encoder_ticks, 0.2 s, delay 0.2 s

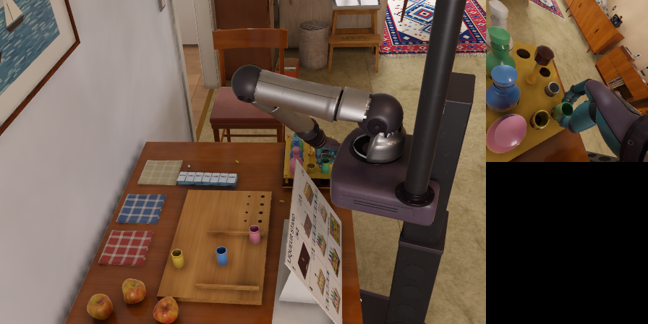R joints -4 81 -40 115 84 5 25, 269 -295 91, 0 0 -100, -47 -88 0, 27, tips 15 26 124, 23 67 125, 6 68 125, -10 43 56, -22 42 51. Torso joints 840. Base. Camera -72 1106 1200, 34 -72 -61, -92 -38 -7
2003,2970,1589,3362,3005,2107,2330,27,15,26,124,23,67,125,6,68,125,-10,43,56,-22,42,51,840,0,0,2048

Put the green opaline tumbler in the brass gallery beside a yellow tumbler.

2019,2979,1609,3348,3017,2089,2321,12,16,36,122,23,62,124,6,62,123,-10,43,56,-21,41,52,840,0,0,2048
